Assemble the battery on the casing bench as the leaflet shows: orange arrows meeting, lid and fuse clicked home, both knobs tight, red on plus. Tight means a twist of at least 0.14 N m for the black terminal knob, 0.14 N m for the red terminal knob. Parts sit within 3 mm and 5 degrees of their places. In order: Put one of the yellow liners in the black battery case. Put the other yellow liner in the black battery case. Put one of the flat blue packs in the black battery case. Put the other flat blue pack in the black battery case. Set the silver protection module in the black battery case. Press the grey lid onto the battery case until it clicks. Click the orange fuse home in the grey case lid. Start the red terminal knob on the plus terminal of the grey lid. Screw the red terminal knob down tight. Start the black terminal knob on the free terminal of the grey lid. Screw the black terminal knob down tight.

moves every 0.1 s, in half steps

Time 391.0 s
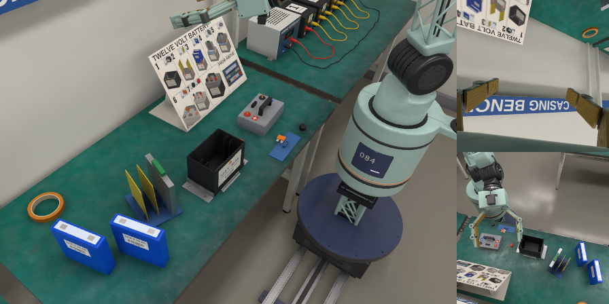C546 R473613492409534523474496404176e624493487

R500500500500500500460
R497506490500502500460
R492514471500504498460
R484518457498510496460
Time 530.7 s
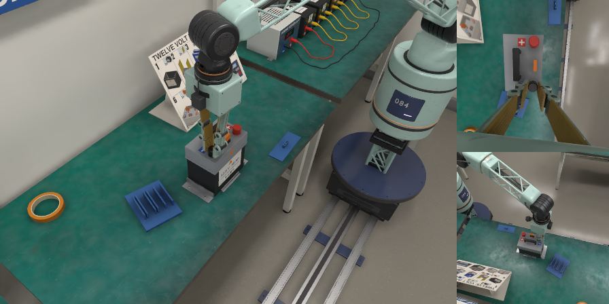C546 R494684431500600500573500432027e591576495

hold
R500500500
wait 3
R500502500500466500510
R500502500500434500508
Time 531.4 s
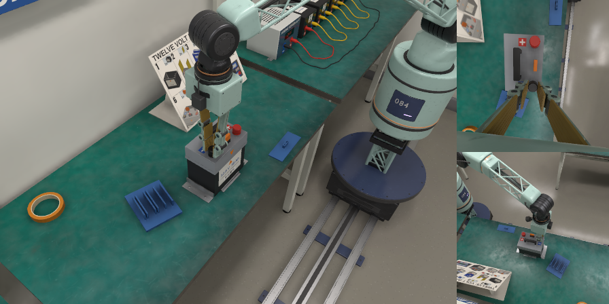C546 R494684431500600500579500438027e591575495

R500504500500420500500
R500502500500418500500
R500500500500416500500
R498498500500416500500
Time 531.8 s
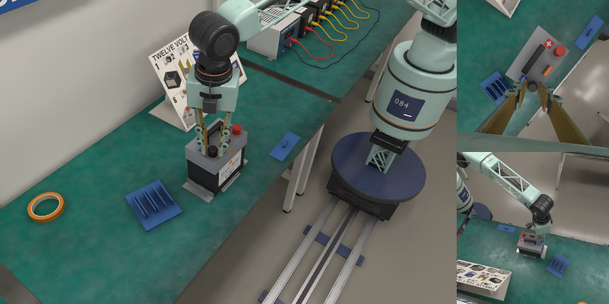C546 R494685431500600500600500494035e591576495

R498500500500416500500
R500500500500416500500
R500500500500416500500
R500500500500418500500
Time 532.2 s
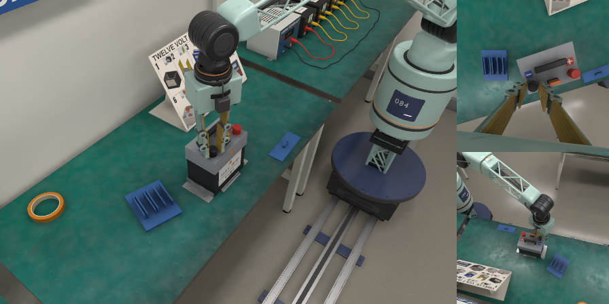C546 R494685431500600500585500553035e591576495

R500500500500418500500
R500500500500416500500
R500500500500416500500
R500500500500416500500
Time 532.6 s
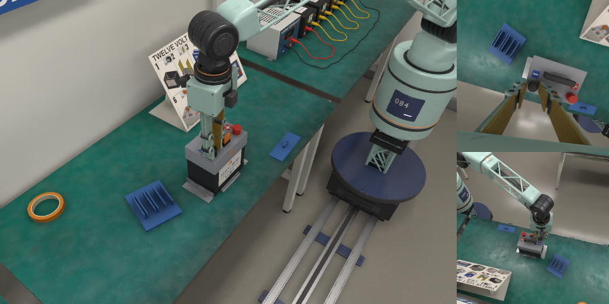C546 R494685431500600500538500592035e591576495

R500500500500418500500
R500500500500418500500
R500500500500416500500
R500500500500416500500
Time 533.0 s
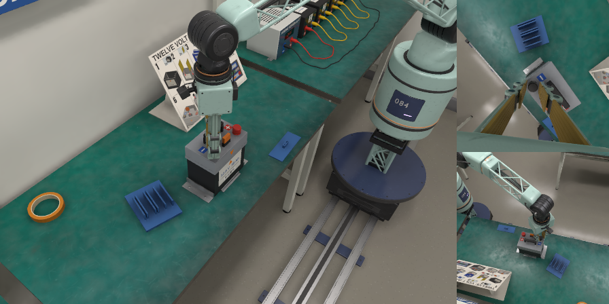C546 R494685431500600500478500597035e591576495

R500500500500418500500
R500500500500418502500
R500500500500416500500
R500500500500416500500
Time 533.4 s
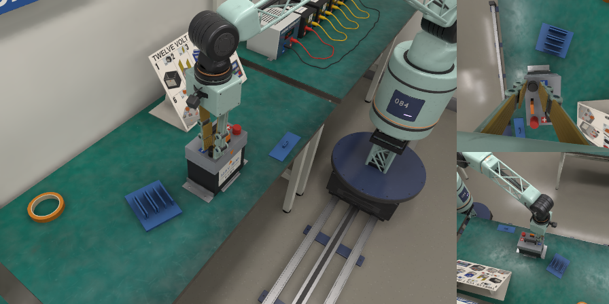C546 R494684431500600500426500567035e591576495

R498502500500416500500
R500500500500416500500
R500498500500416500500
R502500500500416500500
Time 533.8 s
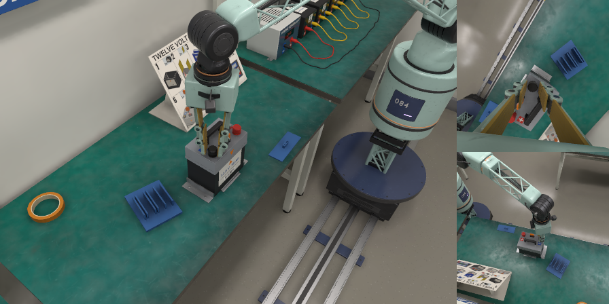C546 R494684431500600500401500511035e591576495

R502500500500418500500
R500500500500418502500
R498500500500416502500
R500498500500416500500
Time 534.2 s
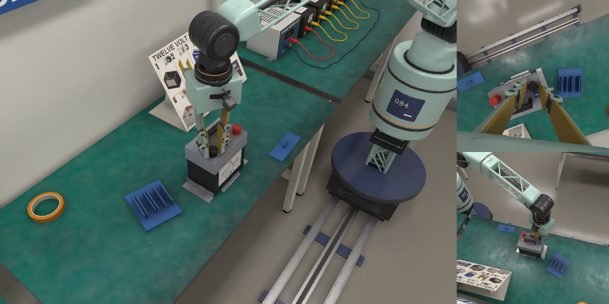C546 R494685431500600500413500452035e591575495

R500500500500416500500
R500500500500418500500
R500500500500418500500
R500500500500416500500
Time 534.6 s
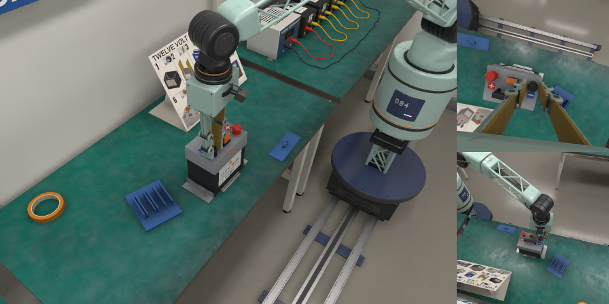C546 R494684431500600500457500410035e591576495

R500500500500432500487
R500498500500492500500
R500500500500552500500
R500500500500580500500
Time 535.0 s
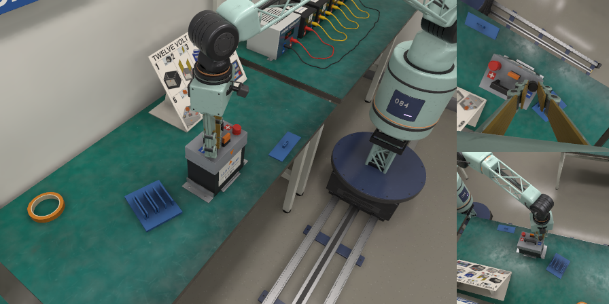C546 R494684431500600500467500406026e591576495

R500500500500586500500
R500500500500586500500
R500500500500584500500
R500500500500584500500
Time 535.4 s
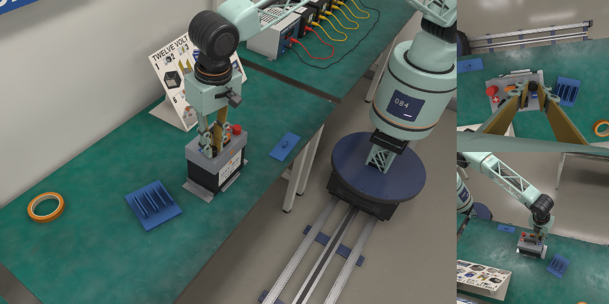C546 R494684431500600500418500443026e591576495

R500500500500584500500
R500500500500584500500
R500500500500582500500
R500500500500582500500
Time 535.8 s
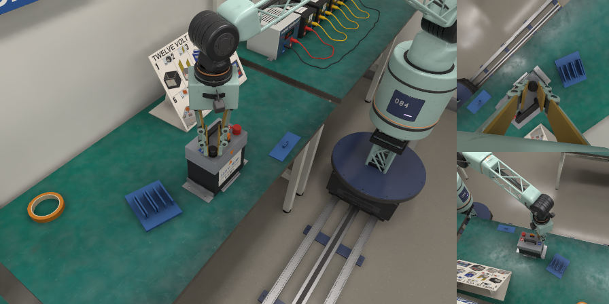C546 R494684431500600500400500501026e591576495

R500500500500584500500
R500500500500584500500
R500500500500584500500
R500500500500584500500
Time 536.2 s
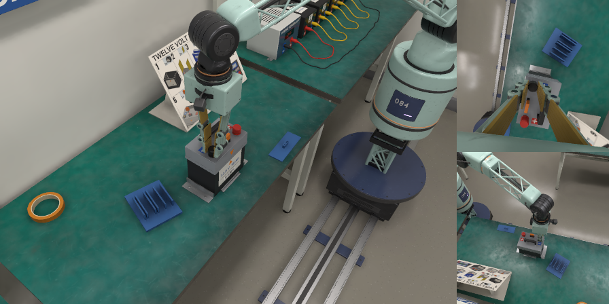C546 R494684431500600500419500559026e591576495

R500500500500584500500
R500500500500582500500
R500500500500582500500
R500500500500584500500
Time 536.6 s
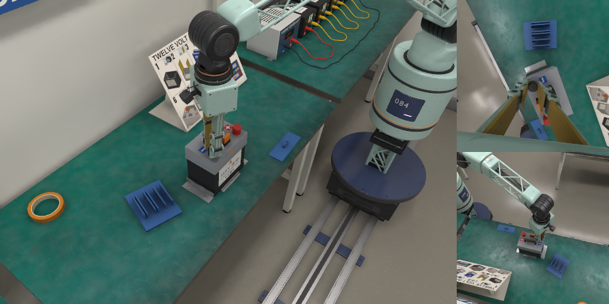C546 R494684431500600500468500595026e591576495

R500500500500584500500
R500500500500584500500
R500500500500584500500
R500500500500582500500
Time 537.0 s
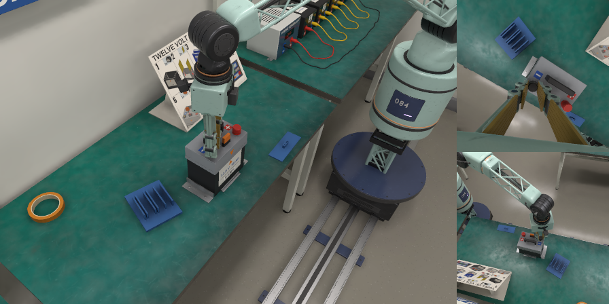C546 R494685431500600500529500596026e591576494

R500500500500582500500
R500500500500584500500
R500500500500584500500
R500500500500582500500
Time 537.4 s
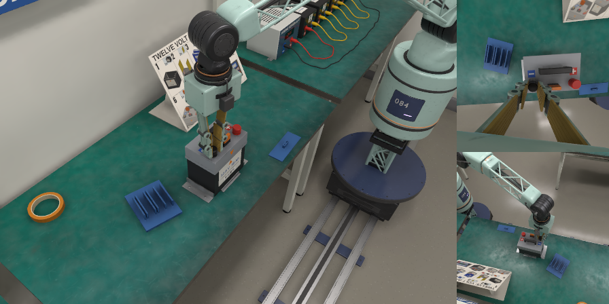C546 R494685431500600500579500561026e591576495

R500500500500584500500
R500500500500584500500
R500500500500584500500
R500500500500582500500
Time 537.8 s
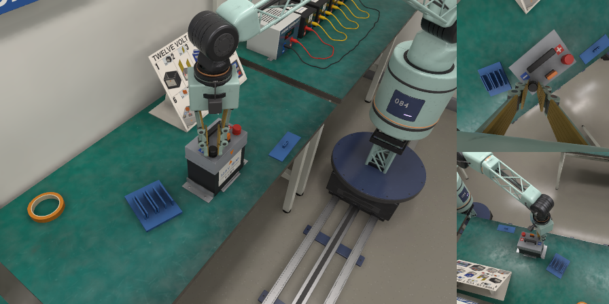C546 R494685431500600500600500504026e591576495

R500500500500584500500
R500498500500584500500
R500498500500584500500
R500498500500570500500
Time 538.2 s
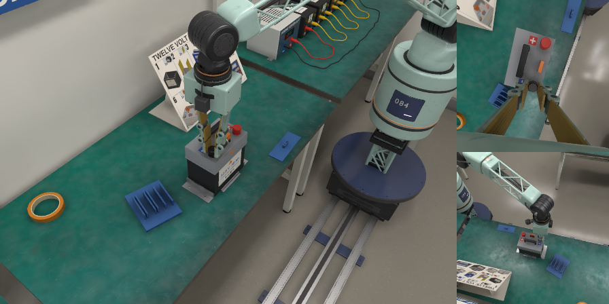C546 R494685431500600500584500445026e591576495

R500498500500538500500
R500498500500512500500
hold
hold
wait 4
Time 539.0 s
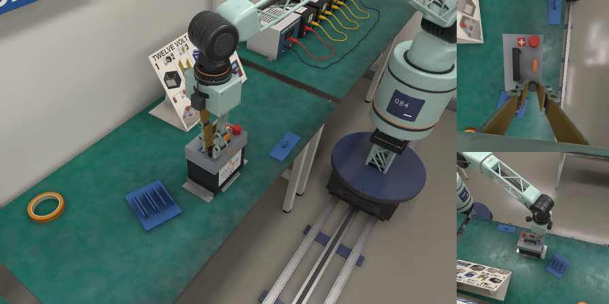C546 R494685431500600500573500432026e591576495

R500496500500466500510
R500496500500430500509
R500496500500416500500
R500498500500416500500
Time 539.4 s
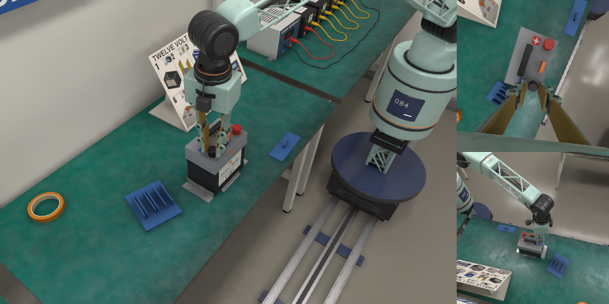C546 R494684431500600500594500466035e591576495

R500502500500416500500
R500502500500416500500
R500500500500416500500
R500500500500416500500
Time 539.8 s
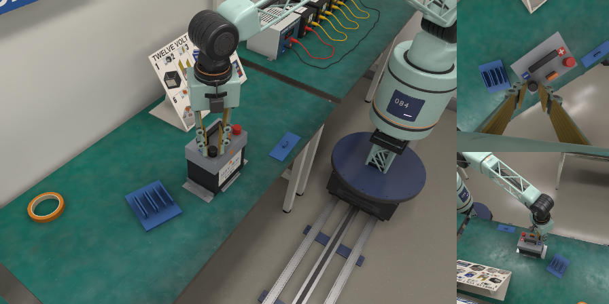C546 R494684431500600500596500527035e591576495

R500500500500418500500
R500500500500418500500
R500500500500416500500
R500500500500416500500
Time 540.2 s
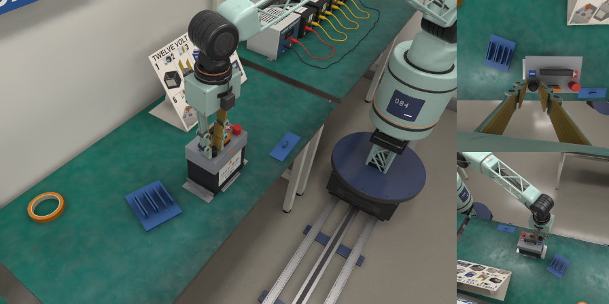C546 R494684431500600500563500578035e591576495

R500500500500418500500
R500500500500418500500
R500500500500416500500
R500500500500416500500
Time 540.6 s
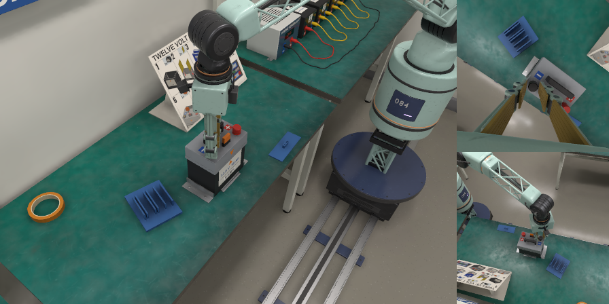C546 R494684431500600500507500600035e591576495

R500500500500418500500
R500500500500418500500
R500500500500416500500
R500500500500416500500
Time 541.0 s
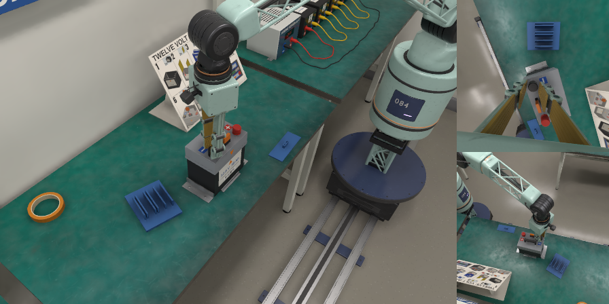C546 R494684431500600500448500585035e591576495

R500500500500416500500
R500500500500418500500
R500500500500418500500
R500500500500416500500
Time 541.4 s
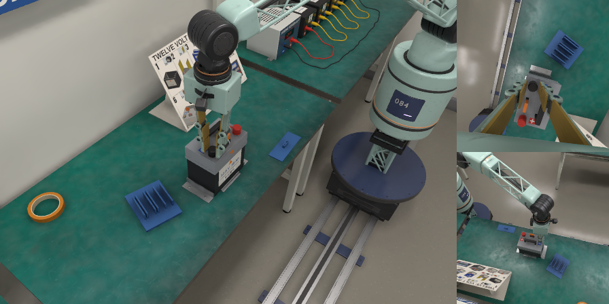C546 R494684431500600500408500540035e591576495

R500500500500416502500
R500500500500416502500
R502500500500418500500
R500500500500418500500
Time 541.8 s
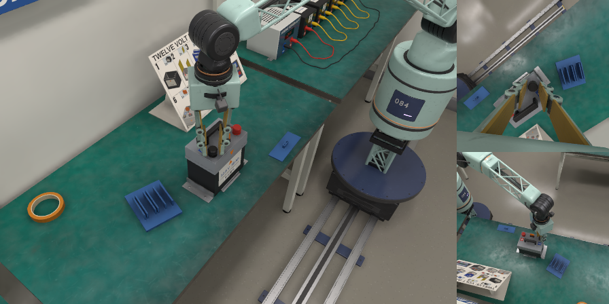C546 R494684431500600500402500479035e591576495

R500500500500416500500
R500498500500416500500
R498500500500416500500
R500500500500418500500
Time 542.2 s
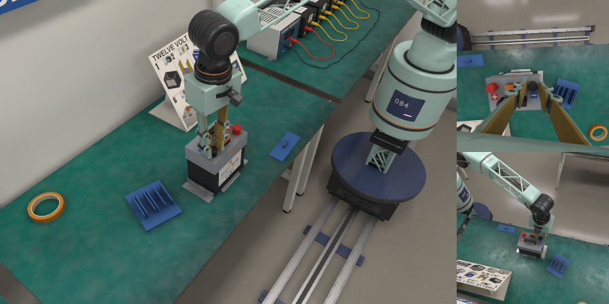C546 R494684431500600500433500426035e591576495

R500500500500418500500
R500500500500416500500
R500502500500436500487
R500502500500498500500
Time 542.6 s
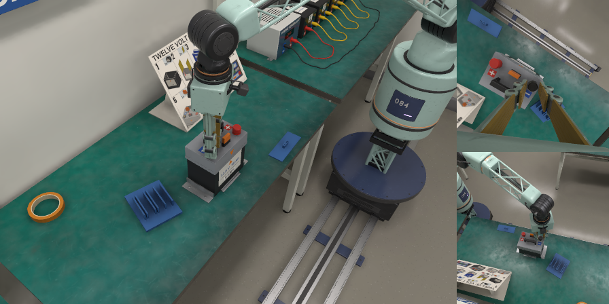C546 R494684431500600500483500402035e591576495

R500500500500556500500
R500498500500582500500
R500498500500586500500
R500498500500586500500
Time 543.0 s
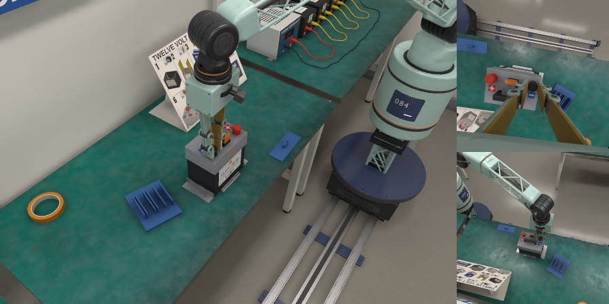C546 R494684431500600500438500421027e591576495

R500498500500584500500
R500498500500584500500
R500498500500584500500
R500498500500584500500
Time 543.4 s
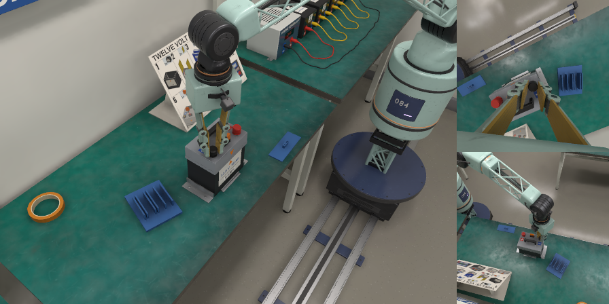C546 R494684431500600500404500472027e591576495

R500498500500582500500
R500498500500582500500
R500498500500584500500
R500498500500584500500
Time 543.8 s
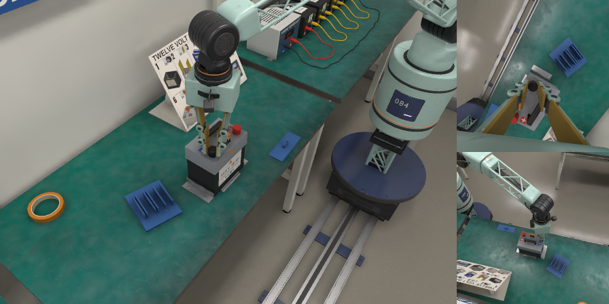C546 R494684431500600500406500533027e591575495

R500498500500584500500
R500498500500584500500
R500498500500582500500
R500498500500582500500
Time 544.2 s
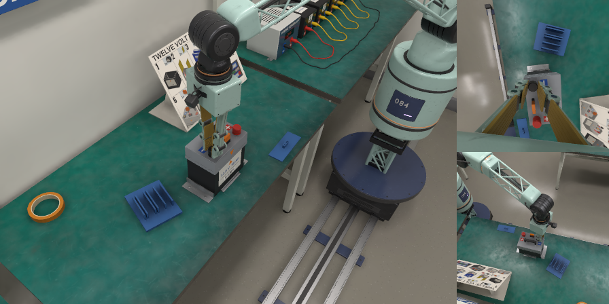C546 R494684431500600500442500582027e591576495

R500498500500584500500
R500498500500584500500
R500498500500582500500
R500498500500584500500
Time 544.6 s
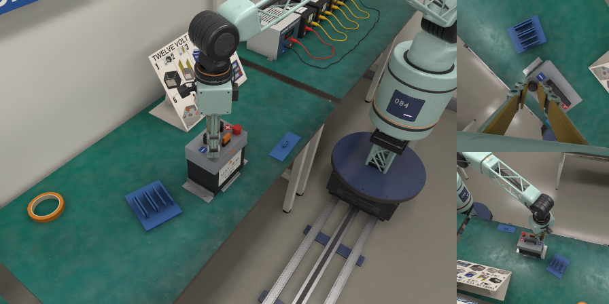C546 R494684431500600500500500600027e591576495

R500498500500584500500
R500498500500584500500
R500498500500584500500
R500498500500582500500
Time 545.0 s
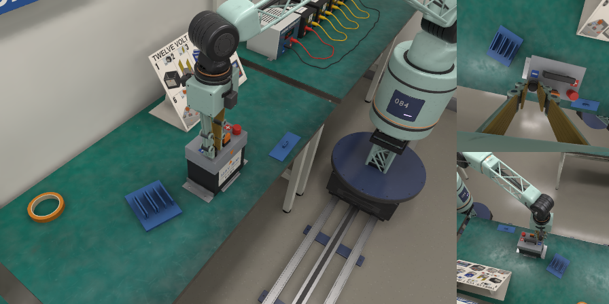C546 R494684431500600500558500581027e591576495

R500498500500582500500
R500498500500584500500
R500498500500584500500
R500498500500584500500
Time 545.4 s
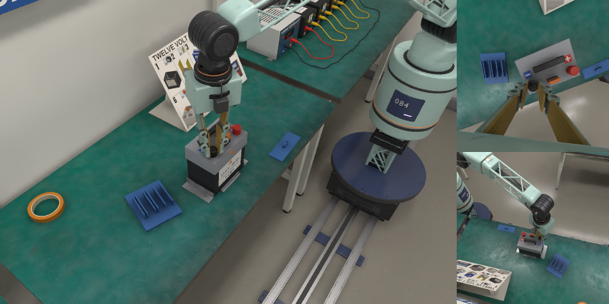C546 R494684431500600500594500533027e591576494

R500498500500584500500
R500498500500582500500
R500498500500582500500
R500498500500584500500
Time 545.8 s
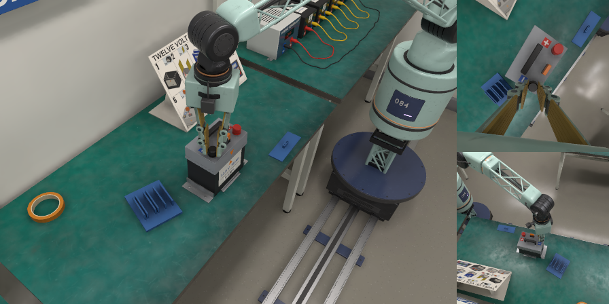C546 R494685431500600500596500473027e591576494

R500498500500584500500
R500498500500568500500
R500498500500536500500
hold
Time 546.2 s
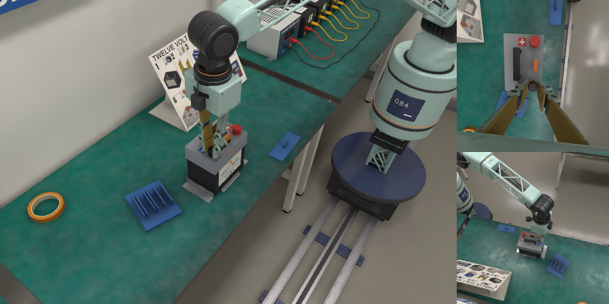C546 R494685431500600500573500432027e591576494

hold
R500498500500464500510
R500498500500430500508
R500498500500416500500
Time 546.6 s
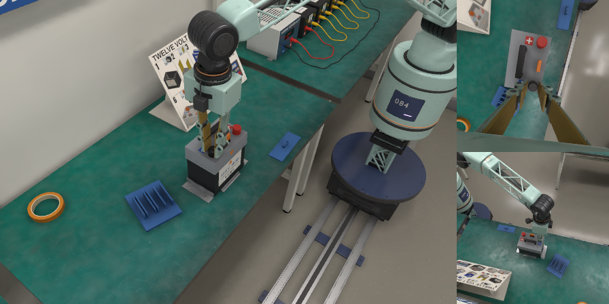C546 R494684431500600500588500452037e591576494

R500500500500416500500
R500500500500416500500
R500500500500416500500
R500500500500418500500
